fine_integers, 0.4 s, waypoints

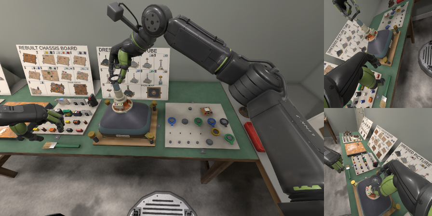R 467 180 289, -35 35 -87, 71 71 0, 24, tips 15 19 124, 15 72 126, 6 45 63, -10 43 56, -22 41 51. L 305 390 169, 1 1 -100, -70 71 0, 41, tips 15 -19 124, 24 -75 125, 7 -75 125, -10 -40 66, -22 -40 59. Base. Head 2 47. Camera 101 6 526, 68 2 -73, 3 -100 0
46675,17970,28930,-10092,-24494,-2728,2417,1505,1920,12430,1532,7174,12557,645,4500,6259,-973,4257,5573,-2175,4141,5074,30497,38965,16883,-11862,28980,56,4101,1475,-1908,12432,2357,-7504,12526,674,-7515,12511,-995,-3993,6568,-2164,-3959,5924,0,0,0,306,8211

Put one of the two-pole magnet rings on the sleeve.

46667,18431,28889,-10094,-24500,-2775,916,1705,3020,12330,1658,5961,12334,649,4424,6334,-1067,4245,5571,-2107,4057,5151,30495,38984,16879,-11862,28976,47,4100,1484,-1888,12433,2354,-7510,12524,671,-7522,12507,-998,-3985,6567,-2158,-3968,5904,-1,2,3,301,8210
